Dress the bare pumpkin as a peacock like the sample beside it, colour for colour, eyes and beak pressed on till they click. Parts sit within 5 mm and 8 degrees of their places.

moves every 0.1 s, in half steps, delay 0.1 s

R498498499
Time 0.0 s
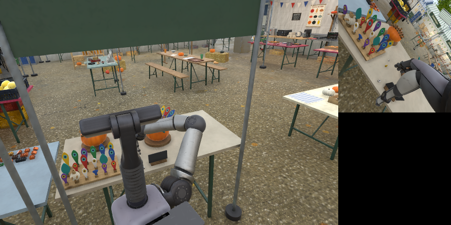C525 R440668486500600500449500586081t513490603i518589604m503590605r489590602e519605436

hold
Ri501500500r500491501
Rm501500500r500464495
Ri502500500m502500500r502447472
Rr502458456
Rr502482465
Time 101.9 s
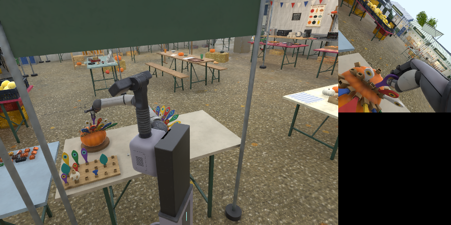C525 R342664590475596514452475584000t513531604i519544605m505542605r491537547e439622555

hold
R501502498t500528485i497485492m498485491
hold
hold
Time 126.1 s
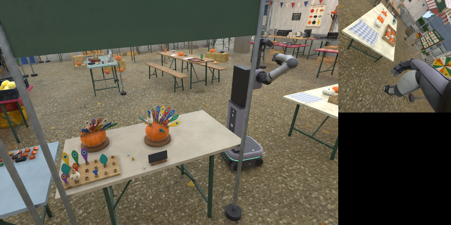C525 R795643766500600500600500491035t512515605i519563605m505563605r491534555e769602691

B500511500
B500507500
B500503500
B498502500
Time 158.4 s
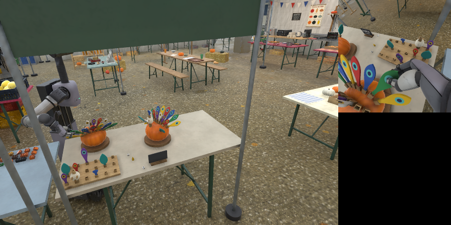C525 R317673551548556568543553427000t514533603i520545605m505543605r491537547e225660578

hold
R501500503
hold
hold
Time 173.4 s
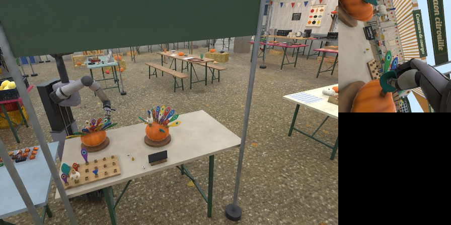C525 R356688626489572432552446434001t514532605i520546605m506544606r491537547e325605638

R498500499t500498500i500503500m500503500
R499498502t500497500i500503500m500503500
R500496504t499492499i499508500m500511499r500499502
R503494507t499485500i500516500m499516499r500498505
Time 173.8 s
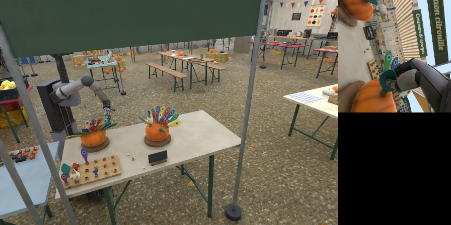C525 R355688626489572432552446434007t514529605i519549605m506548606r491536547e326605638

R505494508t499488500i500512500r500498506
R509490513r500499505
R514484519r500499504
R526472533502500501500
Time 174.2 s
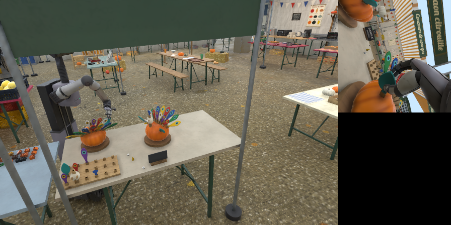C525 R357687627489572432552446434034t513516605i519563605m505563605r491534553e325605638

R535460546503500502500
R531452548510502504500
R517450537518504509500e487470483
R492452516529506514500e480456449
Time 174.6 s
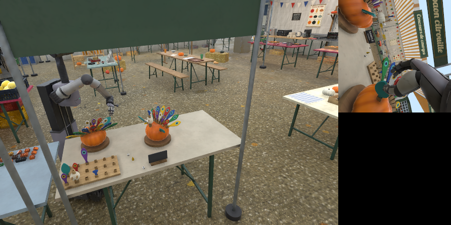C525 R362679635487575435553450431035t513516604i519563605m505563605r491533555e324601640

R469454497540506518500e472444421
R451452481552508523500e458436391
R442450473560508524500e445440366
R439448466568510524500e431452347
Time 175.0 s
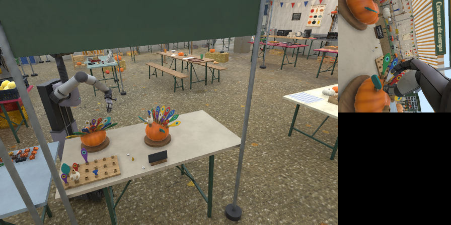C525 R355672634474588460554479419035t513516604i519563605m505563605r491533555e317591623

R440450460570510521500e419470340
R447452452572510513500e405492336
R455456448574510507500e394516338
R466460441573512497500e384540344
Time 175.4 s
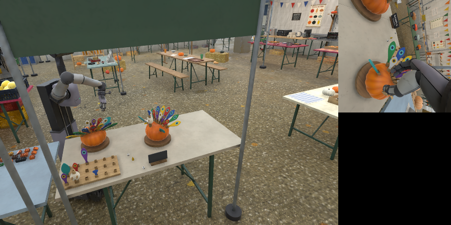C525 R346664628465594496550515415035t513516604i519563605m505563605r491533555e306587602

R477466431572514487500e374564354
R485470415567516476500e363590366
R489474398562518466500e353618381
R489476379552522459500e350648400
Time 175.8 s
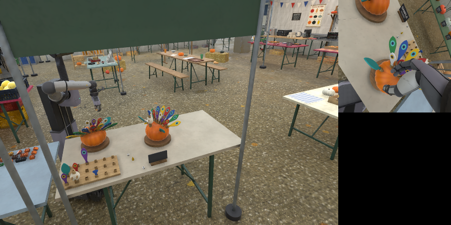C525 R343658614478588542547548426035t513516604i519563605m505563605r491533555e278602571

R488480365543524454500e356674428
R486486354532524454500
R485492351519524455500e394672488
R481502351510524459500e414642509
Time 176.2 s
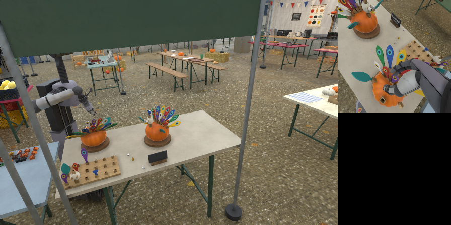C525 R342654590509578562552550430035t513516604i519563605m505563605r491533555e256632561

R476510350502526463500
R471520351496524469500
R466530355491522473500
R462540358487520475500
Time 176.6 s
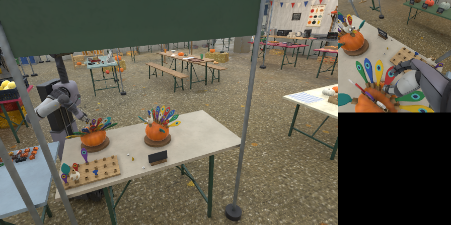C525 R338657564533574559551539423035t513516604i519563605m505563605r491533555e244650565

R459548363485518479500e463564533
R457552366484518480500e471554531
R456556371482516484500e476544527
R455560372481516485500e483536523
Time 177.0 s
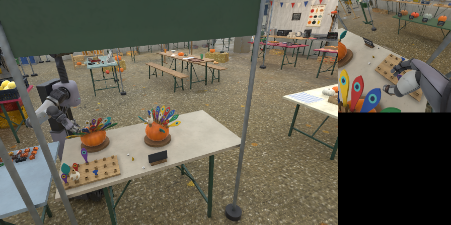C525 R331666540548573549546526415035t513516604i519563605m505563605r491533555e238660571

R454562374480516487500e488530519
R453564376480514487500e496524514
R454566378479514489500e504520509
R453568383480514490500e503506502
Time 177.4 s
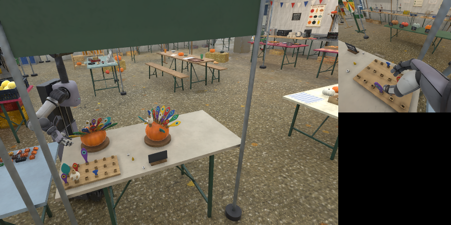C525 R323677517557574536541512409035t513516604i519563605m505563605r491533555e237664574

R457568392481514493500e506496494
R465570414484510495500e507492493
R475572439487508494500e507494493
R486562465
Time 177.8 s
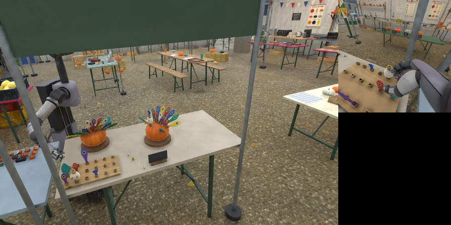C525 R317688502562574526536503407035t513516604i519563605m505563605r491533555e238664573

R494548484
hold
R500510500
hold
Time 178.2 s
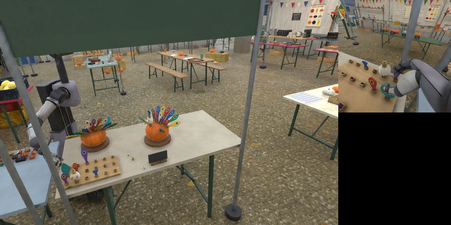C525 R316696498563574523534500406035t513516604i519563605m505563605r491533555e239664573

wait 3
R502498504
hold
R502498504
hold
hold
R502510504499500502500t500506500i501496500m500495500
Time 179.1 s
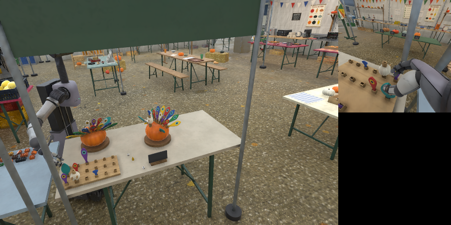C525 R316696498563574523534500406035t513516604i519563605m505563605r491533555e239664573

R504522505
R504540505t500505500i500496500m500495500
R504552505t500505500i500496500m500495500e507506500
R502550504t500504500i500496500m500495500
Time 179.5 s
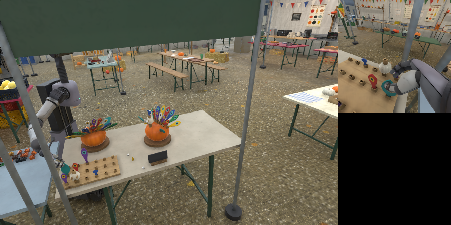C525 R316702499563574523534500406023t513522605i520558605m505557605r491533555e240666573

R501538503t500504500i500496500m500495500
R501520503t500504500i500496500m500495500
Rt500504500i500496500m500495500
Rt500504500i500496500m500495500
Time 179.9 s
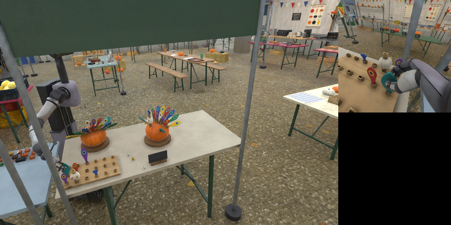C525 R316707499563574523534500406012t513527605i520553605m505550605r491533555e240666573

Rt500505500i500496500m500495500
Rt500505500i500495500m500495500
Rt500505500i500495500m500495500
Rt499500500i500495500m500499500
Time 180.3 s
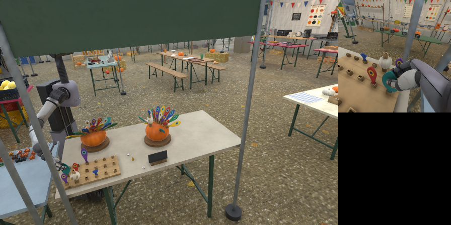C525 R316707499563574523534500406004t513531605i520548605m505546606r491533555e240666573

Ri500495500m500500499
Rt500509497i499497499m500495497
Rt502523490i498493496m499488494r500501498
Rt505534482i496488493m498484491r500500497
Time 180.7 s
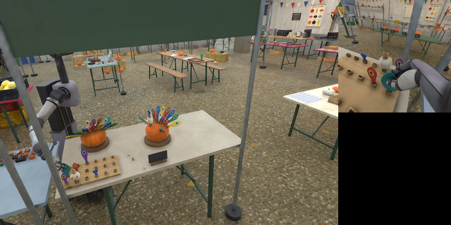C525 R316707499563574523534500406000t513532605i520545605m506545605r491534554e240666573

R502496501t505535480i496485492m498483490
R499484502t505533481r500500498
R499466502m498482489r500500498
R495442508499500497500r500500498
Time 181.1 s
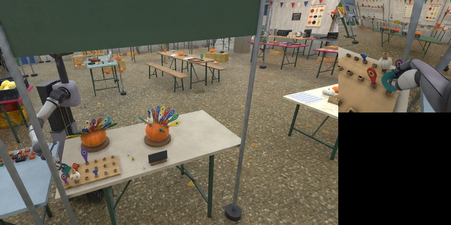C525 R316705499563574523534500406000t513533604i521545605m505545605r491534551e240665573

R489426517499500494500i496486493r500500498
R472420541500496486500e446508530
R451424566499492476500r500501498e431534556
R428438592498486466500i498484492m499483490e421558587
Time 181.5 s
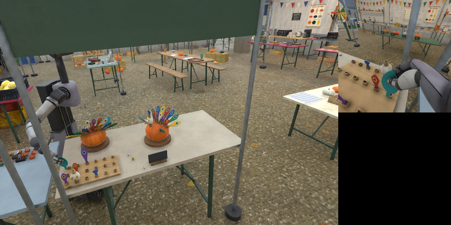C525 R314694503566571523535498406000t513534604i517546605m505544605r491534549e234664574

R417450606497484460500e415550600
R422464600497486463500e421532595
R437474585499488468500t503533481i494485493r500501499e423492572
R450482572498488473500e417440545
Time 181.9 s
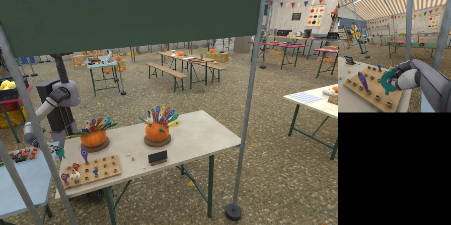C525 R299685521579555528541487410000t514533604i523545605m505544606r491535548e217671593

R456486567499488476500e416396525
R456488562499490476500e427378515
R457488560501492477500i496483491e445378508
R457488560501494477500e462384504
